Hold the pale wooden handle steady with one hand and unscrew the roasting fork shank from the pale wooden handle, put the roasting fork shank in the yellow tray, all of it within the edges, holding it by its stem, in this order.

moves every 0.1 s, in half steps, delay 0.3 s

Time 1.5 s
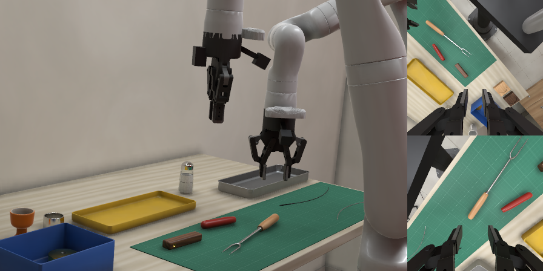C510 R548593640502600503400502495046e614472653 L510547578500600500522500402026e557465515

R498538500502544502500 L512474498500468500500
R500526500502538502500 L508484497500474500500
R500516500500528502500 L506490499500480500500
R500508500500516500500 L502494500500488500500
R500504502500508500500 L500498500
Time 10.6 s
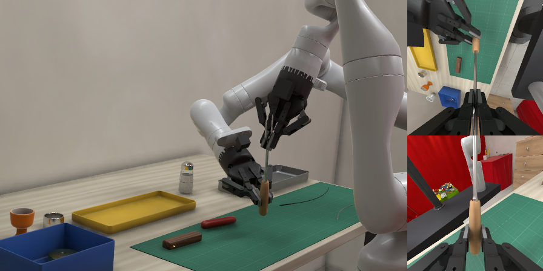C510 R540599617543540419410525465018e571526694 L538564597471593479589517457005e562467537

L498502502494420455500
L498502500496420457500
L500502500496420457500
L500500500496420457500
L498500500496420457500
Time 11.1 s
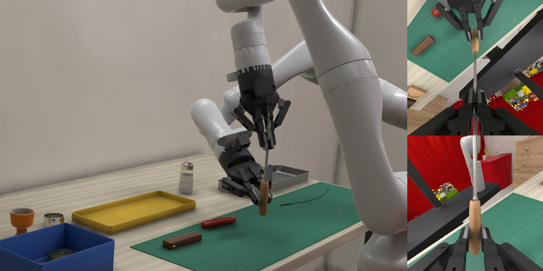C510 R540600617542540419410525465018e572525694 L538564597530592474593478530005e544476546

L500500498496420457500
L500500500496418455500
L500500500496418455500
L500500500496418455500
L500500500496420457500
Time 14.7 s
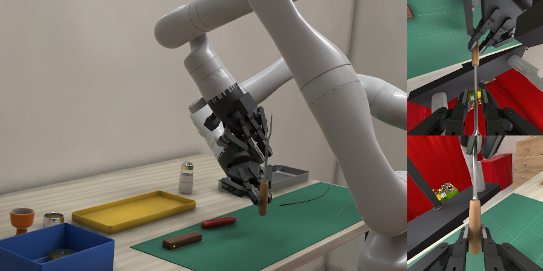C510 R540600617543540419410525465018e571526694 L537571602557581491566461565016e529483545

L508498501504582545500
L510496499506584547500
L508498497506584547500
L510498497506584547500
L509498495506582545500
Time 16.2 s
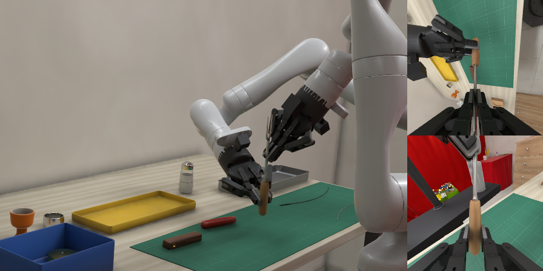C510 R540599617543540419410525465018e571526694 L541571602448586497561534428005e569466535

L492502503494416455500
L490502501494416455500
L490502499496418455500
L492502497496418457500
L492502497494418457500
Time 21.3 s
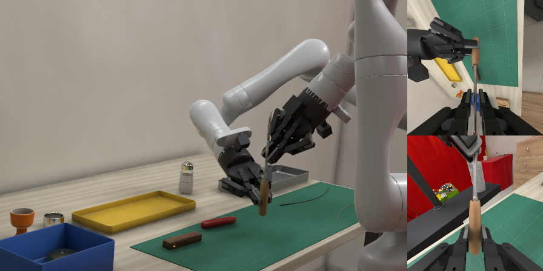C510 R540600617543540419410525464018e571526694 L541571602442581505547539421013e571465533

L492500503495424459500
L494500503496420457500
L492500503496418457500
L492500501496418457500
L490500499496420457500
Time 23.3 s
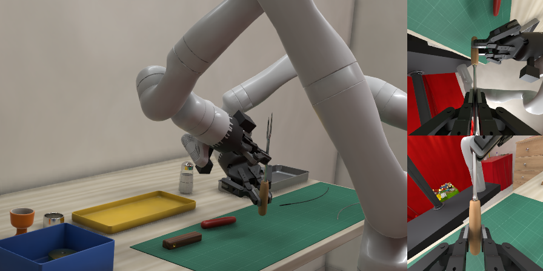C510 R540600617543540419410525464018e571526694 L537573600566542562451461578005e528478525

L498500498498494498500
L498498502500524512500
L497498504503550525500e483512534
L497498506503566535500
L497500506505572539500
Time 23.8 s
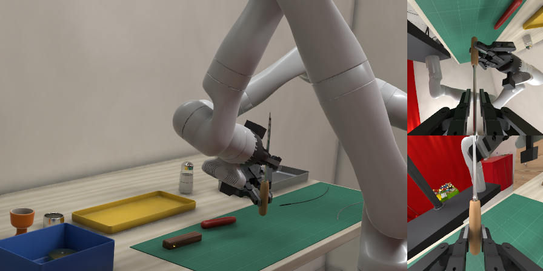C510 R540599617543540419410525464018e571526694 L537573599543533584417477551015e531475517

L499498506505578541500
L501498508505580541500
L501498510504582543500
L501498508504584545500
L503496508504586545500
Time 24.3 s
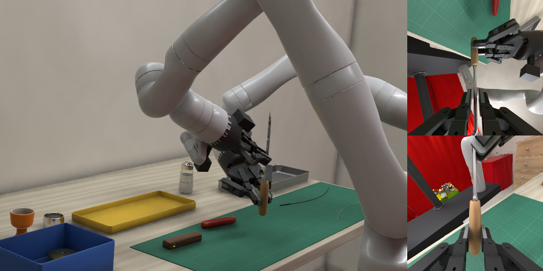C510 R540600617543540419410525464018e571526694 L536572600571549551469456585013e527479528

L505498507504584545500
L505500507504582545500
L505498505504582545500
L507496505504582545500
L507496505506582545500
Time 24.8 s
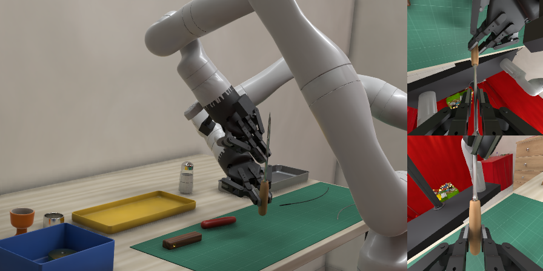C510 R540600617543540419410525464018e571526694 L537571602564577498554457573013e530482545

L508498503506582547500
L508498501504584547500
L508496501506584547500
L506498499506584547500
L506498497506584547500
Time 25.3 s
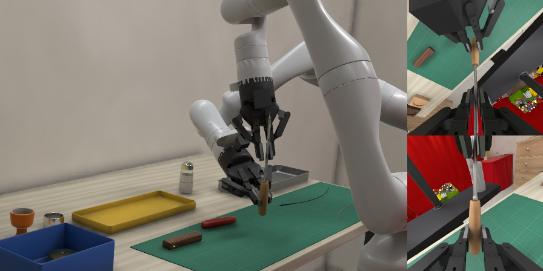C510 R540600617543540419410525464018e571526694 L538571603514595472599488509013e548477552

L506500499506582545500
L506498499507576541487
L506498499506560533500
L504498497505538521500
L502498500502506502500e511496491
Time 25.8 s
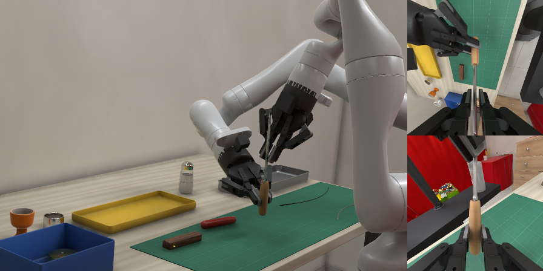C510 R540600617543540419410525464018e571526694 L540571602456589488573528438013e566468541

L500498502498474486500
L497498506495448473500
L494498503495434465500
L493500505495428461500
L492500503496422457500
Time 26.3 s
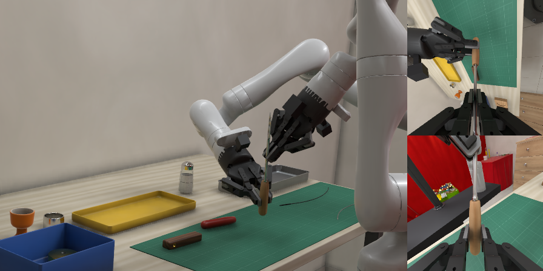C510 R540600617543540419410525464018e571526694 L541571602445584501555537425005e571465535

L492500503496418457500
L490502501496418457500
L492502501496418457500
L490502499494418455500
L492502499494418455500
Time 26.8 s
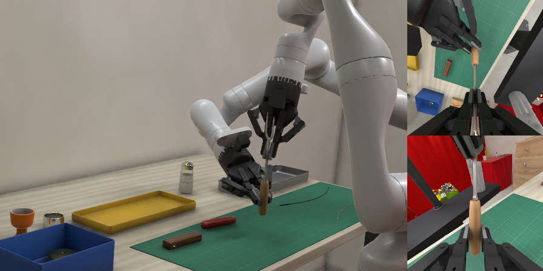C510 R540599617543540419410525465018e571526694 L539571603490596472598505480005e558473550

L492502499496418457500
L494502497496420457500
L493502495496420455500
L495502495494418455500
L497502494494416455500
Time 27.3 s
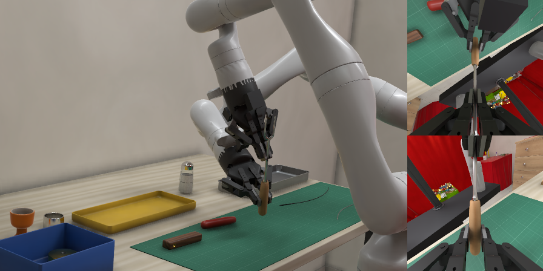C510 R540600617543540419410525465018e571526694 L537571603548586483578467553005e538481551

L497502494494416455500
L499502494496418455500
L499502494496420457500
L501502494495424459500
L501502494495428461500
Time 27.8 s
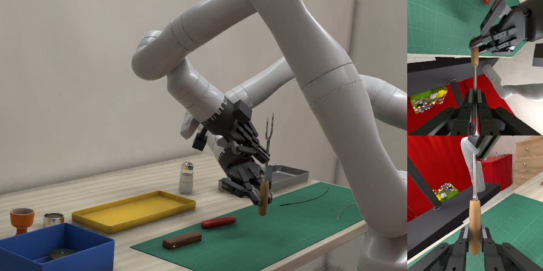C510 R540600617543540419410525464018e571526694 L537572601575559530501453588005e528481536

L501502494495432463510
L501502496494444471507
L501500496495460479500
L500500498498478488500
hold
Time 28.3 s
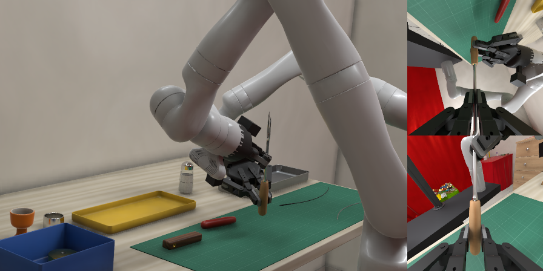C510 R540600617543540419410525464018e571526694 L537573600557537574433468567005e530476522

hold
hold
hold
L500500500500500500500
hold
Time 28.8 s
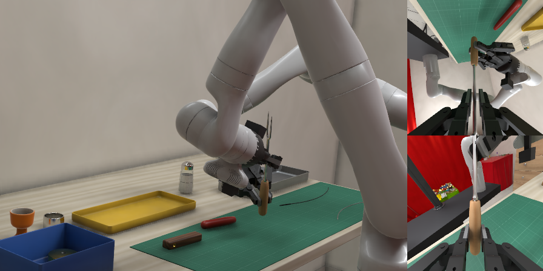C510 R540600617543540419410525464018e571526694 L537573599540532586415480548013e532474519

hold
L500500500501514508500
L500500502502532516500
L497500506503550525500
L497498506504562533500
L497498506505570537500
L497498506505574539500
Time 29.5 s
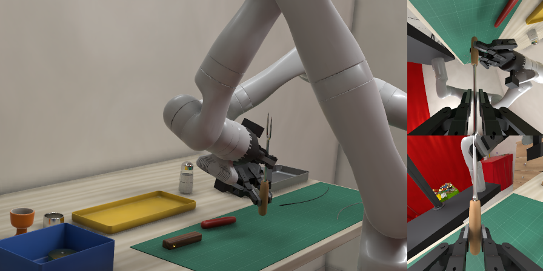C510 R540600617543540419410525464018e571526694 L537573599551535579425473561013e531475520

L499498508505578541500
L501496508504580543500
L503498508504584545500
L503498508504584545500
L505498509504584543500
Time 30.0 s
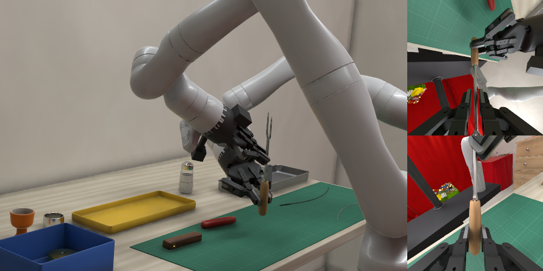C510 R540600617543540419410525464018e571526694 L536572600574553542484454587013e527480531

L507496507504582545500
L509498507504582545500
L507496505504582545500
L506498503504582545500
L510496503506582545500
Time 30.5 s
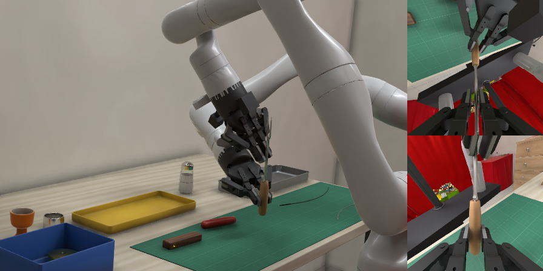C510 R540600617543540419410525464018e571526694 L537571602553584487572464559013e533482548

L510498501506582545500
L508498499506582545500
L508500499506584545500
L508498497506582545500
L509498495506578545500
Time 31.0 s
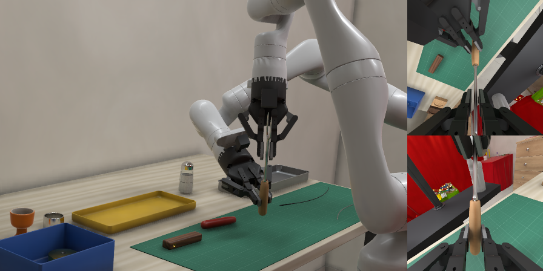C510 R540600617543540419410525464018e571526694 L539571603497596472599500487013e552475552

L506500497506576543487
L506500497506562533500
L504500497503544523500
L504500499501514508500
L502500500499484492500
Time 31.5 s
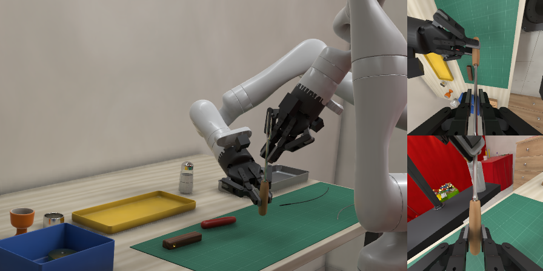C510 R540600617543540419410525464018e571526694 L540571602447585498559535427013e569467538

L498498502497456477500
L494498503496438467500
L494500503497428461500
L492500503495422459500
L492500503496420457500
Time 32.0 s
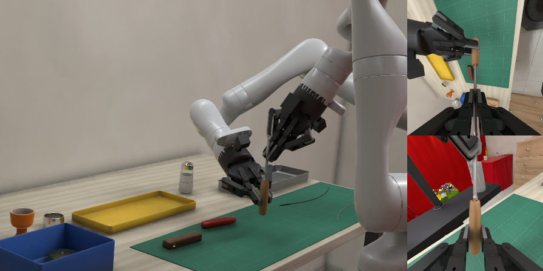C510 R540599617543540419410524464018e571526694 L541571602452587492567531433005e570466537

L492500501496420457500
L492500499494418457500
L492502499494418457500
L490502497496418455500
L492502497496418455500
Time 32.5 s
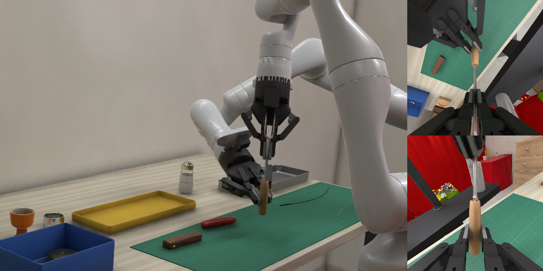C510 R540599617543540419410525465018e571526694 L539571603498596471600499490005e554475551

L493502495494418457500
L495502495494418457500
L495502493496418455500
L497502494496418455500
L497502494494416455500
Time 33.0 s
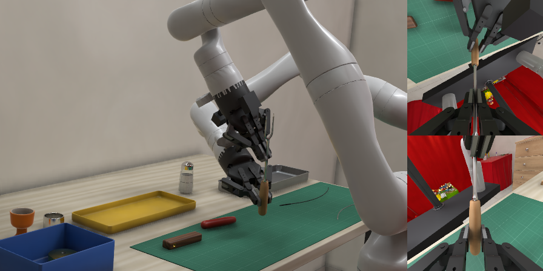C510 R540600617543540419410525465018e571526694 L537571602558581492564461567005e535482549

L499500494494418455500
L499502494496420457500
L501502494495422459500
L503500494495426459500
L503500494495430461500
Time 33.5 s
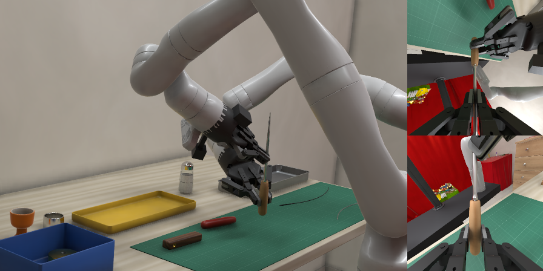C510 R540600617543540419410525464018e571526694 L537572601573552544480455587005e527480533

L503500494494440467510
L501502496495454475507
hold
L498500498499510504500
L498498502502538518500
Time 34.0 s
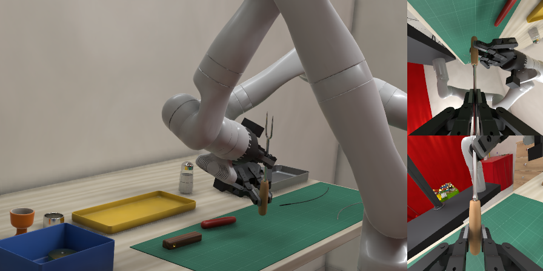C510 R540599617543540419410525464018e571526694 L537573600546533582420476555005e531475520

L497498504504558531500e483514536
L497500506503568535500
L499500506503574539500
L501498508505578541500
L501498508505580541500
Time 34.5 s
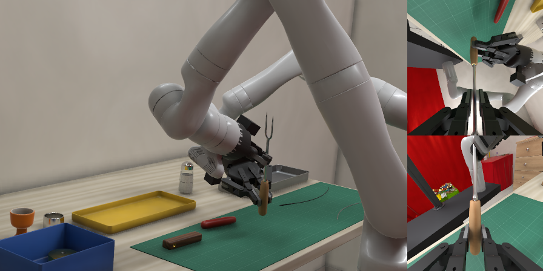C510 R540600617543540419410525464018e571526694 L537572600560539569440465572013e530476523

L501500508504582543500
L503498508506584545500
L505496507504586545500
L505498507504584545500
L505498507504582545500
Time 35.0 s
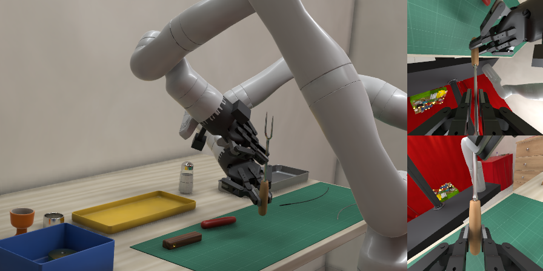C510 R540600617543540419410525464018e571526694 L536572601573565520519452586013e527481537

L505498505504582545500
L507498505504584545500
L510498503506582547500
L508498503506582547500
L506496503506582547500
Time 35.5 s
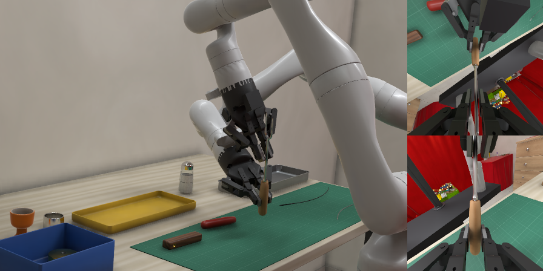C510 R540600617543540419410525464018e571526694 L537571603539590478588472540013e538481551

L506498501506582547500
L508496499506582545500
L508498499506582545500
L506500497506578543500
L506500497505570539487
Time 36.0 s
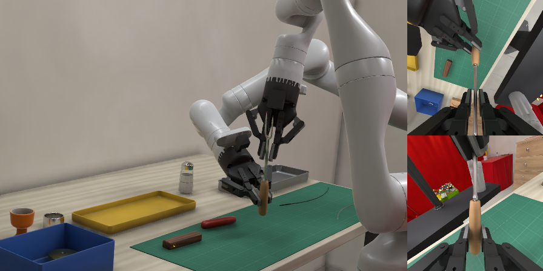C510 R540600617543540419410525464018e571526694 L539571603479595476593512465013e559472549

L504498497504554529500
L504498499504530517500
L502498502502498500500
L499498504498470484500
L494498503494446471500
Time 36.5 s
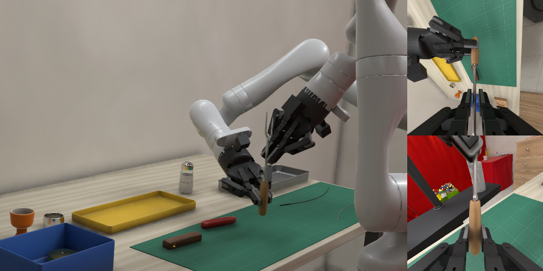C510 R540600617543540419410525464018e571526694 L540571602443582504549538422013e572465534

L494500503495434463500
L492500503495426461500
L492500503495420459500
L492502503494418457500
L490502501494418455500
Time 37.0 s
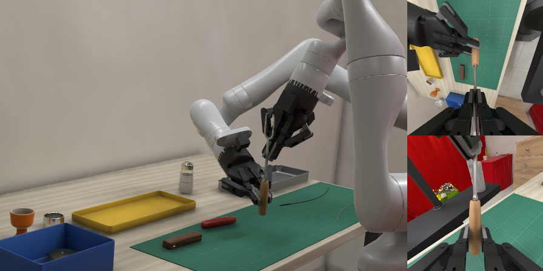C510 R540599617543540419410525464018e571526694 L540571603464592483582522448005e567468542

L490500499496418455500
L490502499496418457500
L492502497496420457500
L492502497494420455500
L495502495494418455500
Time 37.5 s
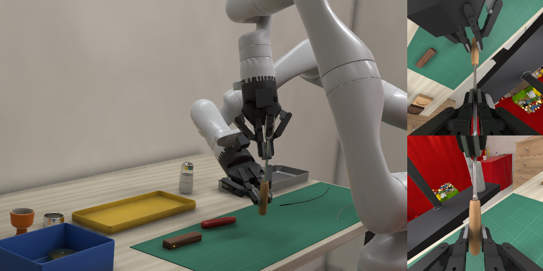C510 R540600617543540419410525465019e571526694 L538571603517594472598486514005e549477553

L495504495494418455500
L497502496496418455500
L497502494494416455500
L499502494494416455500
L499502494496418457500
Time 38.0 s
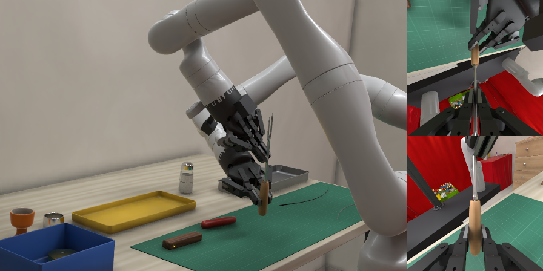C510 R540600617543540419410525465019e571526694 L537572602568573506541455579005e531482545

L499502494496420457500
L501500494495426459500
L501502496495430461500
L503502496495434465510
L503502496496446471507
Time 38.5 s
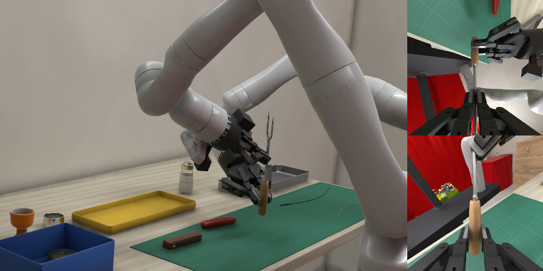C510 R540600617543540419410525464019e571526694 L537572600568544559456460580005e528479528

L501500496496462481500
L498502498497480490500
L500500498
L500500500500500500500
hold
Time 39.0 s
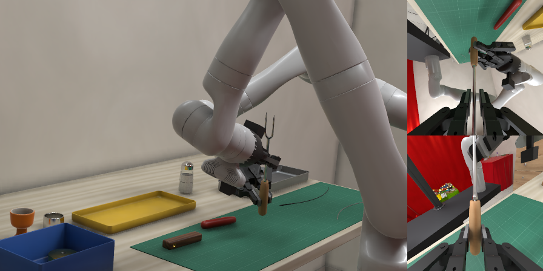C510 R540600617543540419410525464018e571526694 L537573599541532585415480549016e532475520

hold
hold
hold
L500500500501514508500
L498500502502532516500
L497500504505550525500e483514536
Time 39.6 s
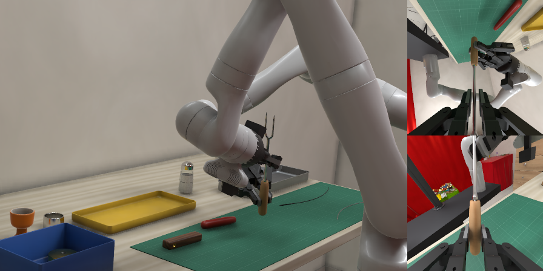C510 R540600617543540419410525464018e571526694 L537573599540532586414480548013e533474519

L497498504506564533500
L497498506503572539500
L499498508505576541500
L501498510505580541500
L501498508504582543500
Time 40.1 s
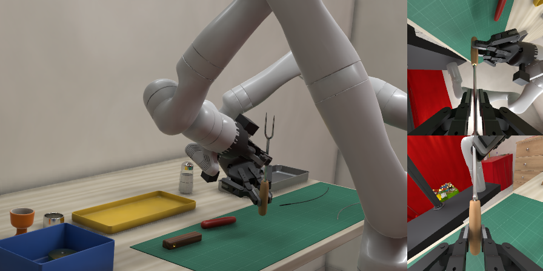C510 R540600617543540419410525464018e571526694 L536572600564541565447462576013e529477525

L503496508504584545500
L503496508504584545500
L505498507504584545500
L507498507504582543500
L507498505504582543500
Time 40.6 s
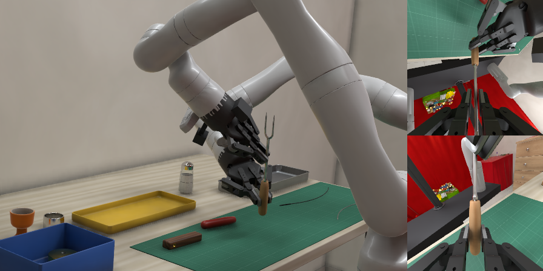C510 R540600617543540419410525464018e571526694 L536572602571569513530453583013e529481540

L507498505504582545500
L510496503506582545500
L510498503506582545500
L508498499506582547500
L508498499506582547500
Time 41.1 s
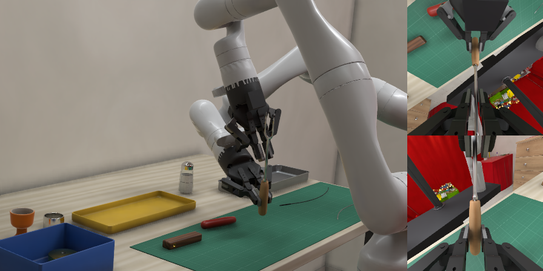C510 R540600617543540419410525464018e571526694 L537571603537590477588473538013e541480553

L508498497506582545500
L508500497504582545500
L506498497506578545500
L506500497507574541487
L507500495506562533500e544478439
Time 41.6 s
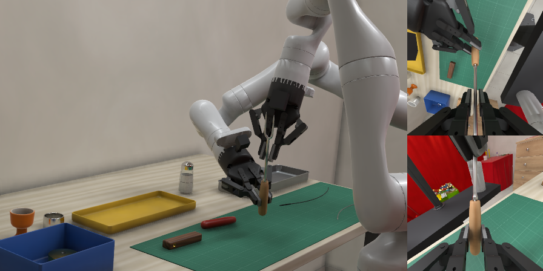C510 R540600617543540419410525464018e571526694 L539571603472594479589516457013e562471547

L506500497503542523500
L502498498501510506500
L500498500500480488500
L496498503497452473500e464516544
L496498503495432463500e447524564
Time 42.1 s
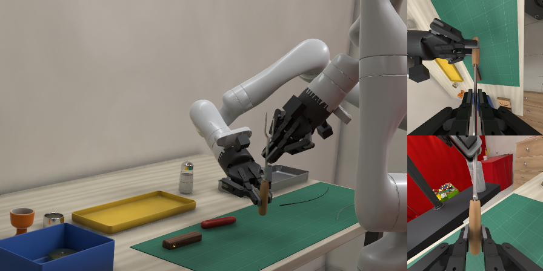C510 R540600617543540419410525464018e571526694 L541571602442581505548539421010e574465533

L493500505495424459500
L492500503496420457500
L492500501494418457500
L492500501494418457500
L492502499496418457500
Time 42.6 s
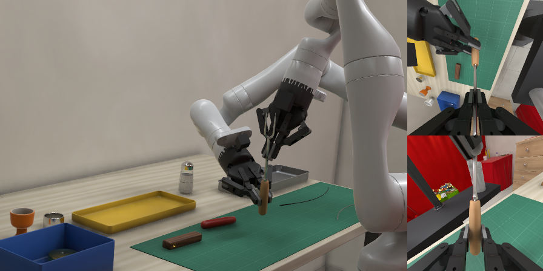C510 R540599617543540419410524464019e571526694 L540571603472594479589517458005e565469544

L490502499496418455500
L492502497494418455500
L492502497494418455500
L495502495496418455500
L495502495496418457500
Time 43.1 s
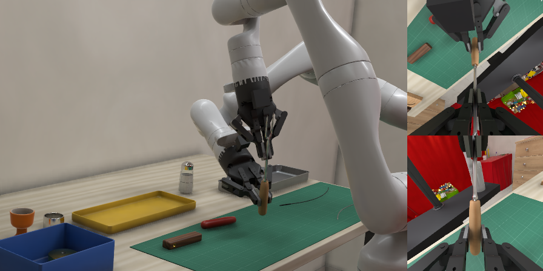C510 R540600617543540419410525465019e571526694 L538571603532591475592477533005e545479553

L495502495494418455500
L497502494494416455500
L497502494494416455500
L499500494496418455500
L499502494496420457500
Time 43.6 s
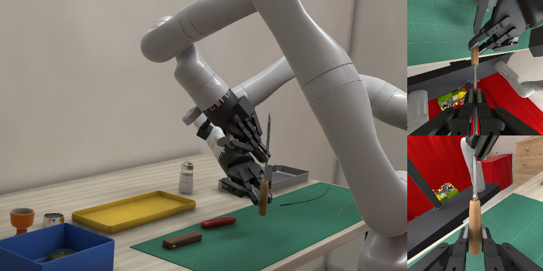C510 R540600617543540419410525465019e571526694 L537572602572568514528453584005e530482543

L501500492495424459500
L501502494495428461500
L501502494495432463510
L501500496496444469507
L501500496497458477500
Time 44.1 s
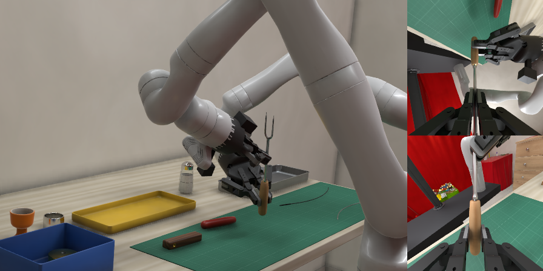C510 R540600617543540419410525464019e571526694 L537573600563541566446463575005e528478526

L498500498499488494500
L500500500501518510500
L499500504501544522500e490510531
L499498506504564533500e484516544
L495498505503572537500
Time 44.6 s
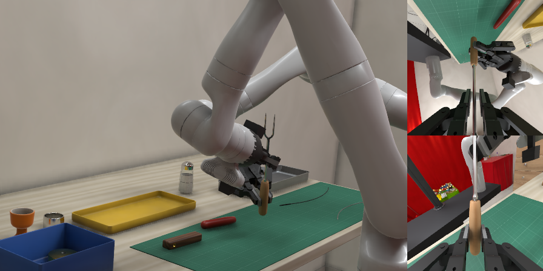C510 R540600617543540419410525464018e571526694 L537573599544533583418476553016e532475519

L497498506505576539500
L499498508505578541500
L501498508504580543500
L503498508504584545500
L503498508504586545500
